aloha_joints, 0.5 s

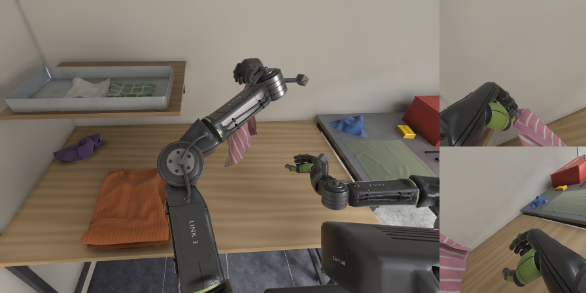R joints 100 40 -100 125 24 -82 169, 547 -82 187, 68 58 -44, 65 -76 0, 40, tips 15 19 125, 21 74 125, 4 74 125, -12 74 122, -28 76 110. L joints 124 15 -95 66 53 -69 65, 681 83 436, 61 9 -78, -78 -11 -62, 0, tips 16 -46 121, 19 -59 126, 3 -54 124, -13 -50 122, -28 -53 109. Torso joints 300. Base. Camera -46 230 777, 76 -6 -65, -6 -100 1
[2.166, 0.269, -1.653, 1.158, 0.917, -1.201, 1.135, 0.00, 0.016, -0.046, 0.121, 0.019, -0.059, 0.126, 0.003, -0.054, 0.124, -0.013, -0.050, 0.122, -0.028, -0.053, 0.109, 1.747, 0.691, -1.754, 2.189, 0.420, -1.435, 2.950, 0.41, 0.015, 0.019, 0.125, 0.021, 0.074, 0.125, 0.004, 0.074, 0.125, -0.012, 0.074, 0.122, -0.028, 0.076, 0.110, 0.300, 0.000, 0.000, 0.000]

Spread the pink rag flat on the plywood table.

[2.167, 0.269, -1.653, 1.158, 0.917, -1.202, 1.135, 0.00, 0.018, -0.065, 0.111, 0.020, -0.040, 0.118, 0.004, -0.048, 0.121, -0.013, -0.050, 0.122, -0.028, -0.053, 0.109, 1.747, 0.691, -1.754, 2.190, 0.420, -1.436, 2.949, 0.42, 0.015, 0.020, 0.125, 0.021, 0.073, 0.125, 0.004, 0.074, 0.125, -0.013, 0.074, 0.122, -0.028, 0.076, 0.110, 0.300, 0.000, 0.000, 0.000]
